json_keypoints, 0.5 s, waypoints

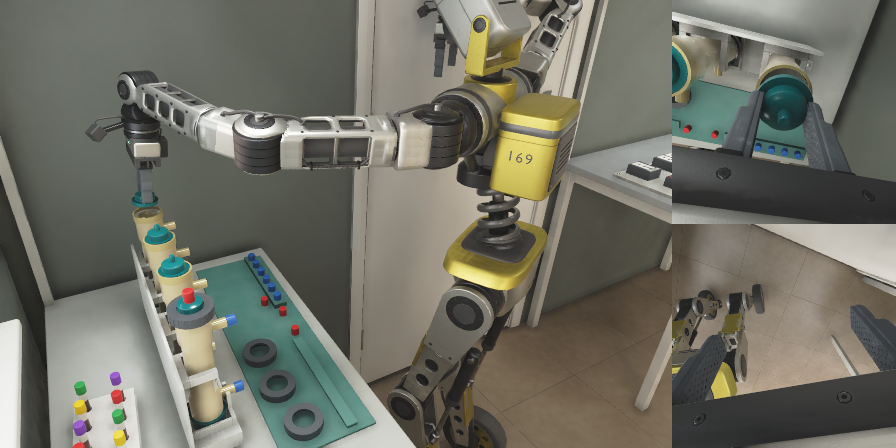R 275 -318 1226, 3 -7 -100, 13 -99 7, 110. L 553 472 1069, 5 11 -99, 90 -45 0, 36. Base. Camera -291 1003 1503, 50 -72 -48, -82 -58 1
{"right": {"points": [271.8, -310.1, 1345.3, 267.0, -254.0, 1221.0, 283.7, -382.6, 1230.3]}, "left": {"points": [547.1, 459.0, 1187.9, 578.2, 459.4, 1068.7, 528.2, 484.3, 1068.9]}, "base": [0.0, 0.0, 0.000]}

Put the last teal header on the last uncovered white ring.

{"right": {"points": [272.3, -310.0, 1345.8, 267.3, -254.1, 1221.4, 284.0, -382.7, 1230.9]}, "left": {"points": [550.2, 463.4, 1170.5, 575.6, 464.7, 1051.1, 535.5, 484.6, 1051.1]}, "base": [-0.1, 0.1, 0.000]}
